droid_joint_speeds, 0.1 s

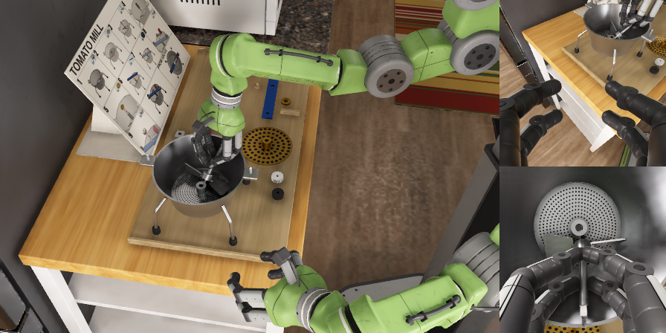R joints 1 -16 80 45 46 -118 84, 559 -180 131, 22 11 -97, 70 -71 8, 0, tips 18 -5 145, 18 6 145, -18 11 146, -18 -10 146. L joints 23 -11 52 80 103 -129 74, 535 167 221, 38 -72 -58, -88 -47 0, 44, tips 18 30 146, 18 -30 146, -18 -30 146, -18 30 146. Torso joints 838. Base. Camera 629 595 1003, -12 -64 -76, -98 19 0

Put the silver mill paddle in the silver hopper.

[0.00, 0.00, 0.00, 0.00, 0.00, 0.00, 0.00, 1.00, 0.000, 0.000, 0.000, 0.000, 0.000, 0.000, 0.000, 0.000, 0.000, 0.000, 0.000, 0.000, 0.00, 0.00, 0.00, 0.00, 0.00, 0.00, 0.00, 0.65, 0.000, 0.000, 0.000, 0.000, 0.000, 0.000, 0.000, 0.000, 0.000, 0.000, 0.000, 0.000, 0.000, 0.000, 0.000, 0.00]
